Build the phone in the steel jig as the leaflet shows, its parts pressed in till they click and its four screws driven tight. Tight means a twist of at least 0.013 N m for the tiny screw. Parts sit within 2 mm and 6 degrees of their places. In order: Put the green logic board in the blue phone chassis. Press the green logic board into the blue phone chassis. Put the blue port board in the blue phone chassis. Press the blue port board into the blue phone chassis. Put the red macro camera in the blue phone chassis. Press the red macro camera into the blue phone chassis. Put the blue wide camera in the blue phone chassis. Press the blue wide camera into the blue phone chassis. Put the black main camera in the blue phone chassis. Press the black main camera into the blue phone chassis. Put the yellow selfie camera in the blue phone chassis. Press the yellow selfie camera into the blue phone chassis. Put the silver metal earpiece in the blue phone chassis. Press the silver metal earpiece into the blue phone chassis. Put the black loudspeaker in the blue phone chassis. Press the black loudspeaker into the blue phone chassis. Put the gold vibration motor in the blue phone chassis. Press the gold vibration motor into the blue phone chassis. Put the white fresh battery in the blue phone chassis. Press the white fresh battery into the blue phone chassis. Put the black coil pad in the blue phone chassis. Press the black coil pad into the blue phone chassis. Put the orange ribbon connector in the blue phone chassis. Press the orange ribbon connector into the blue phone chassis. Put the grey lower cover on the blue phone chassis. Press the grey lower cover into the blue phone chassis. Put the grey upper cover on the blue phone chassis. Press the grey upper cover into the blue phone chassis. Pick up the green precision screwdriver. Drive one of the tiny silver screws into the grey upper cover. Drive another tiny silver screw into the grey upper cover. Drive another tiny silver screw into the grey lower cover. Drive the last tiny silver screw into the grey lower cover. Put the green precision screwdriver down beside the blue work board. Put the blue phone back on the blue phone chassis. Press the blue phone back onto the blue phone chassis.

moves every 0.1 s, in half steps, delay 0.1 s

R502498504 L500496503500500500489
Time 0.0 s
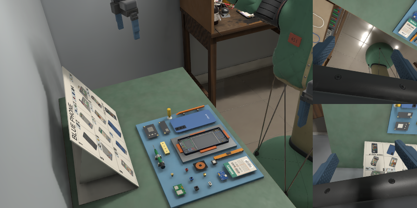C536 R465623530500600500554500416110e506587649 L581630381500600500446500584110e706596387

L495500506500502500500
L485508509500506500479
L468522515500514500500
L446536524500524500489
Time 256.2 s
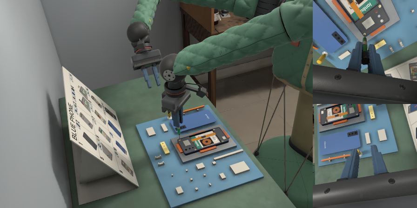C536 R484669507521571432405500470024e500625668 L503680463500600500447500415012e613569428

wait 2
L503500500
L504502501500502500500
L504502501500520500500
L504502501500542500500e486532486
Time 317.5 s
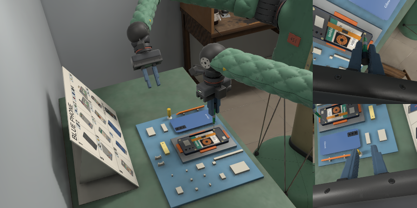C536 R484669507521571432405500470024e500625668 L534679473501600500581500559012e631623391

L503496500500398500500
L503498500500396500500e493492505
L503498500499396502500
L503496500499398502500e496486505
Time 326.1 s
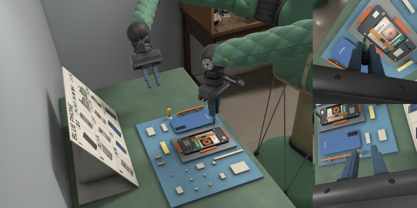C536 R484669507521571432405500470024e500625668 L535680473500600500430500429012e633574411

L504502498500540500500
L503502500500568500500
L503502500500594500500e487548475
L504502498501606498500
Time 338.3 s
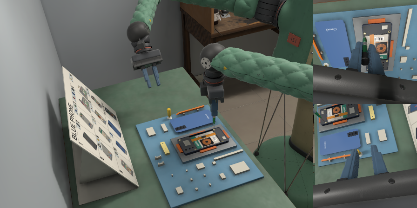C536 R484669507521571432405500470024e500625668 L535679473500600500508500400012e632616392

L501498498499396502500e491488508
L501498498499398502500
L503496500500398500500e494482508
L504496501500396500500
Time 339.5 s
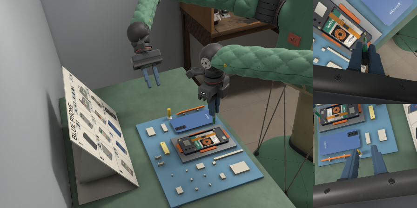C536 R484669507521571432405500470024e500625668 L534679473501600500563500577012e633602396

L503496500500396500500e493480512
L503496500499396502500
L503498500499396502500e492476514
L503498500500398500500
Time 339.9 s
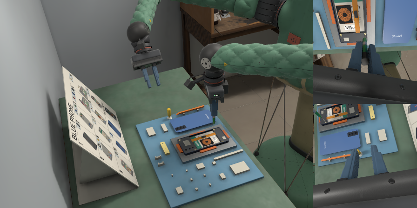C536 R484669507521571432405500470024e500625668 L534679473500600500488500599012e633595399

L503496500500396500500e492474517
L503496500500394500500
L504496501502394501500e492470519
L504498498499394502500
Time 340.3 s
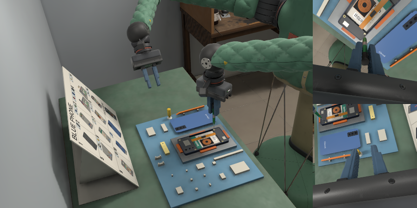C536 R484669507521571432405500470024e500625668 L534679473501600500421501562012e633588402

L503496500499394502500e489468524
L503498500500394500500
L503496500500398500500e489468527
L503496500500396500500
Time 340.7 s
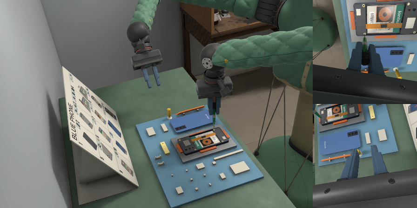C536 R484669507521571432405500470024e500625668 L535679473500600500401500486012e634580407

L503496500499402502500e485464532
L504496498499440502500
L503496500500478500500
hold
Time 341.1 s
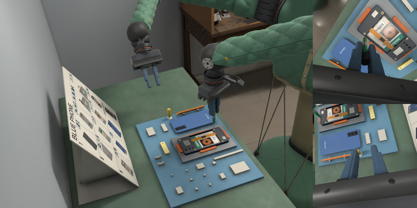C536 R484669507521571432405500470024e500625668 L535679473500600500430500429012e634571413

hold
L503500500
L503502500
L503502500
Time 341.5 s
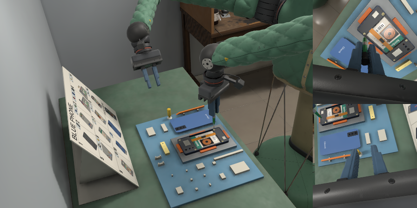C536 R484669507521571432405500470024e500625668 L534680473500600500431500428012e633571413

L503502500
hold
hold
L502498501
hold
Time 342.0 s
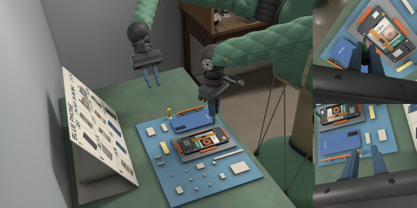C536 R484669507521571432405500470024e500625668 L534680473500600500431500428012e633572413

hold
L504498498
L503498500
hold
hold
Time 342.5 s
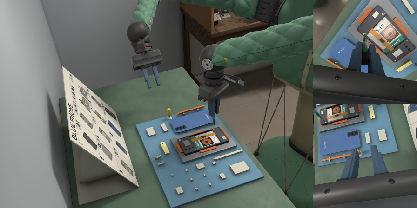C536 R484669507521571432405500470024e500625668 L534680473500600500431500428012e633572413

L504498498
hold
L503498500
hold
L503498502
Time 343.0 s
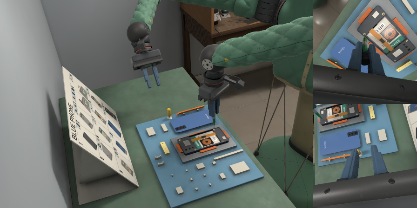C536 R484669507521571432405500470024e500625668 L534680473500600500431500428012e633572413

hold
L503498500
hold
hold
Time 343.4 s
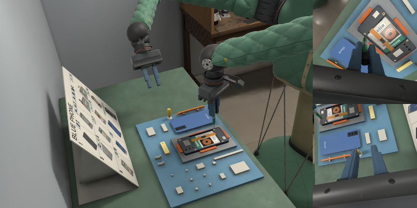C536 R484669507521571432405500470024e500625668 L534680473500600500431500428012e633572413

L504504498
L504508498500502500500
L504508498500520500500
L504508498500542500500e486528489
L504508498500568500500e486538482
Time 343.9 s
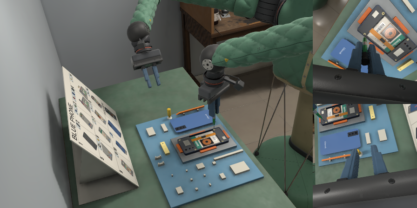C536 R484669507521571432405500470024e500625668 L534680473500600500426500432012e633573412

L503508500500592500500e487550475
L503508500500604500500e487556472
L504508498500604500500e488554473
L504508498501606498500e487554475
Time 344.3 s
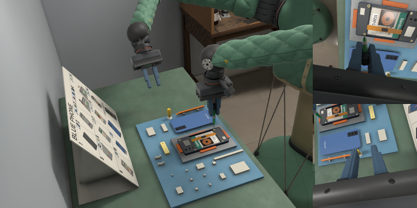C536 R484669507521571432405500470024e500625667 L534680473500600500401500488012e633580407

L506508499501604498500e486552479
L504508501500606500500e485550480
L504508501500608500500e485548483
L503508500500608500500e485548483
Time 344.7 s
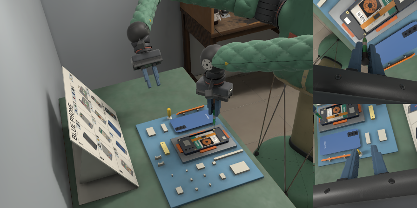C536 R484669507521571432405500470024e500625667 L535680473500600500422500562012e633588402

L504508498501606498500e487546485
L504508498500606500500e484546488
L504508498500606500500e486544489
L503508500500604500500e485540490
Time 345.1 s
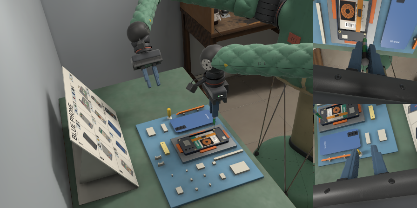C536 R484669507521571432405500470024e500625668 L534680473500600500490500600012e633596399

L503508500500604500500e485542490
L506508499500606500500e486540492
L506508499500606500500e488538493
L504508498500606500500e488538493
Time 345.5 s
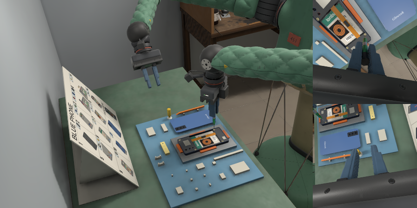C536 R484669507521571432405500470024e500625668 L534680473500600500564500577012e633602396

L503508500500606500500e484540495
L503508500498606499500e488534493
L503508500500606500500e485536496
L503506500500606500500e489534494
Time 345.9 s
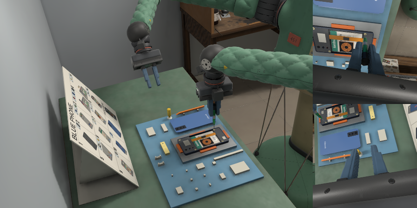C536 R484669507521571432405500470024e500625668 L534680473500600500600500509012e632607395

L504506501500606500500
L506506499500606500500e487534497
L504506498500598500500
L504506498500564500500e490520500
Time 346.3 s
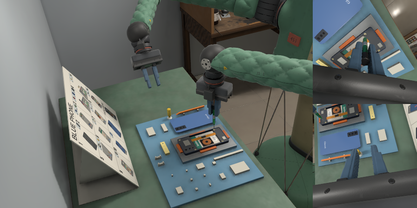C536 R484669507521571432405500470024e500625668 L534680473500600500576500435012e632613393

hold
hold
hold
L503506500500544500500
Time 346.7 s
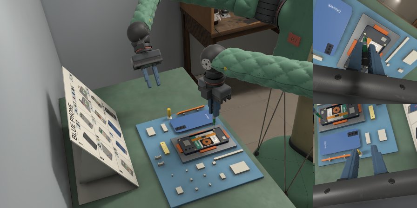C536 R484669507521571432405500470024e500625668 L535680473500600500555500417012e632614393

L503506500500588500500e488528499
L503506500501602498500
L504506498501598498500e492528497
L504506498500560500500
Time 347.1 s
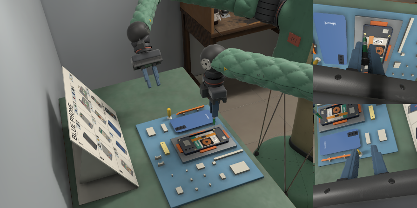C536 R484669507521571432405500470024e500625668 L534680473500600500507500400012e631617392

L504506501500522500500
hold
hold
L504502498
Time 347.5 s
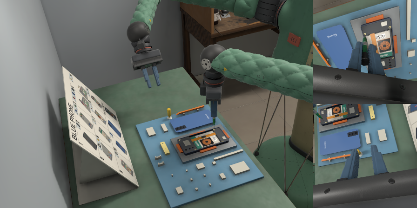C536 R484669507521571432405500470024e500625668 L534680473500600500480500402012e631618392

L504496498
L501488498
L497480498500498500500
L485476496499486502500
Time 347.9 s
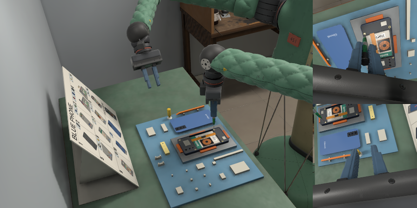C536 R484669507521571432405500470024e500625668 L534679472500600500480500402012e632618392

L472482493499472502500
L456488491500454500500e464490520
L447492489500436500500e457488525
L440492486500418500500e456490527
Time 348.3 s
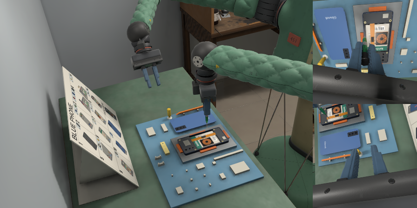C536 R484669507521571432405500470024e500625668 L526676471500600500508500400012e628615394

L440496486499408502500e455492528
L440496486499402502500e454492530
L437496486499398502500e453492531
L438496485499398502500e451494533
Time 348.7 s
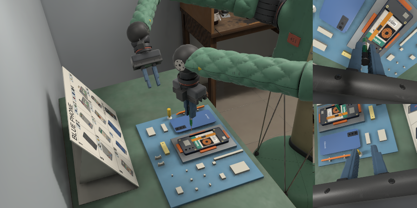C536 R484669507521571432405500470024e500625668 L512676468501600500571499429012e620612400

L440498486499400502500e454494533
L443500488499400502500e453496534
L449500488499398502500e456496534
L457502489500400500500e460496532
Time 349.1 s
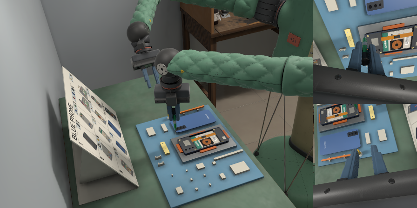C536 R484669507521571432405500470024e500625668 L499676465501600500600499498012e612608406

L463504492502402501500e461498530
L469508494499410502500e466502527
L477510494499418502500e467504525
L485512496499436502500e475508519
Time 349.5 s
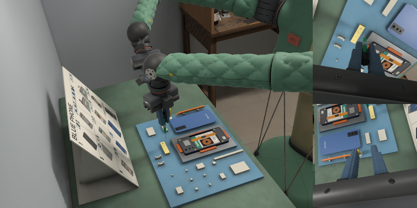C536 R484669507521571432405500470024e500625668 L490678464501600500577500564012e606606412

L492510497502456501500e479510514
L498510499500476500500e483514509
L503504500500490500500e484514508
hold
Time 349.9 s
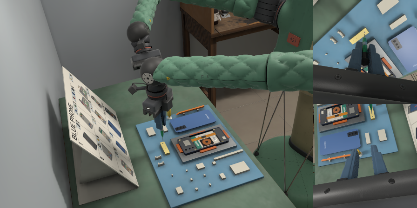C536 R484669507521571432405500470024e500625668 L488681463500600500555500583012e604605414

hold
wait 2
L500502500
L497506500
L498506499
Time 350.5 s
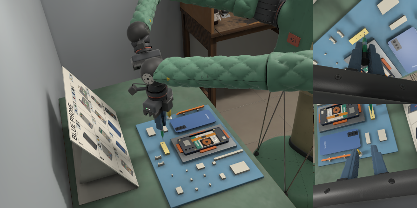C536 R484669507521571432405500470024e500625668 L488682463500600500555500584012e604605414

L501502498
hold
L504498501
hold
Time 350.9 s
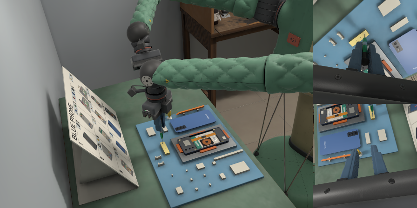C536 R484669507521571432405500470024e500625668 L488683463501600500555500584012e603606414

L503498500
hold
hold
L503494500
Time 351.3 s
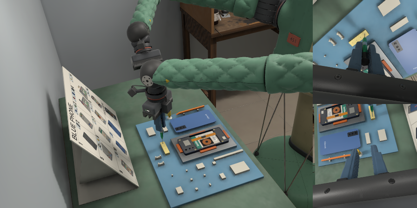C536 R484669507521571432405500470024e500625668 L488683463501600500555500584012e603606414

L503488500
L506480499
L511474499500498500500
L522472497500490500500
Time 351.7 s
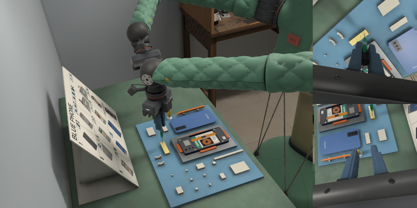C536 R484669507521571432405500470024e500625668 L488681463500600500555500584012e604606414

L534474496500478500500
L548480494500458500500e524482489
L559486493500438500500e531476486
L565488492500420500500e537472486
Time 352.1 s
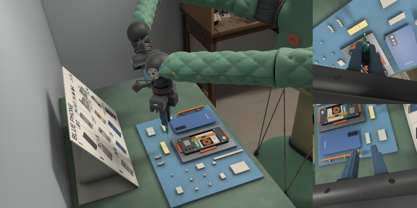C536 R484669507521571432405500470024e500625668 L494677462500600500539500592012e609601411

L566492491500408500500e535472487
L567496492500400500500e537472488
L566498493501400498500e537472491
L566496493501402498500e535470494
